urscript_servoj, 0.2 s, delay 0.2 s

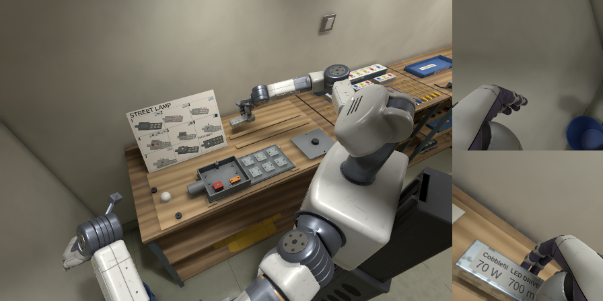R joints 106 60 -116 100 -122 66 -99, 610 -373 99, 1 0 -100, 86 -51 0, 39, tips 15 19 124, 24 74 126, 6 74 125, -10 43 56, -22 42 51. L joints 52 73 -30 100 54 -90 47, 543 512 202, 0 0 -100, -83 -55 0, 96, tips 15 12 123, 21 -106 124, 4 -106 125, -13 -107 122, -28 -104 102. Torso joints 640. Base. Camera 97 454 854, 43 -54 -72, -80 -60 -4
servoj([1.8576, 1.0398, -2.0319, 1.7459, -2.1232, 1.1532, -1.7312]) # right
rq_move(151) # right
set_thumb([0.015, 0.019, 0.124]) # right
set_index([0.024, 0.074, 0.126]) # right
set_middle([0.006, 0.074, 0.125]) # right
set_ring([-0.010, 0.043, 0.056]) # right
set_little([-0.022, 0.042, 0.051]) # right
servoj([0.8992, 1.2818, -0.5204, 1.7500, 0.9493, -1.5651, 0.8229]) # left
rq_move(0) # left
set_thumb([0.015, 0.012, 0.123]) # left
set_index([0.021, -0.106, 0.124]) # left
set_middle([0.004, -0.106, 0.125]) # left
set_ring([-0.013, -0.107, 0.122]) # left
set_little([-0.028, -0.104, 0.102]) # left
set_torso([0.640])
set_base([0.000, 0.000, 0.0000])

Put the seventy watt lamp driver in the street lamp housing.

servoj([1.9474, 1.0757, -1.9722, 2.0404, -2.0955, 1.3609, -1.5722]) # right
rq_move(189) # right
set_thumb([0.018, 0.049, 0.116]) # right
set_index([0.022, 0.059, 0.122]) # right
set_middle([0.006, 0.060, 0.121]) # right
set_ring([-0.010, 0.043, 0.055]) # right
set_little([-0.021, 0.042, 0.051]) # right
servoj([0.8975, 1.2837, -0.5201, 1.7507, 0.9499, -1.5635, 0.8232]) # left
set_base([0.000, 0.000, 0.0001])
